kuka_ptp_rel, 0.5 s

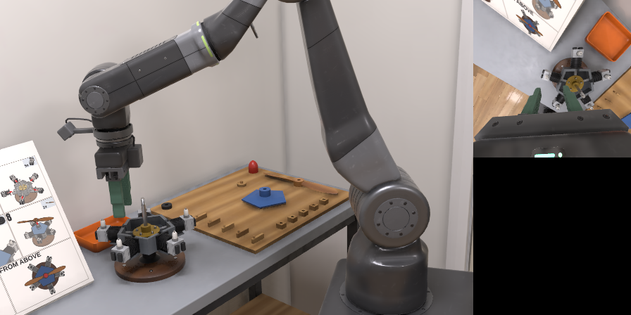R joints -19 28 84 0 67 3, 530 93 983, 1 0 -100, 28 -96 0, 44. Torso joints 405. Base. Camera -26 988 1424, 32 -89 -33, -94 -32 -6

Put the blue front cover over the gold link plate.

PTP_REL {A1 14.43, A2 -6.27, A3 8.90, A4 -0.19, A5 -2.84, A6 -7.19}
GRIP(43.9)
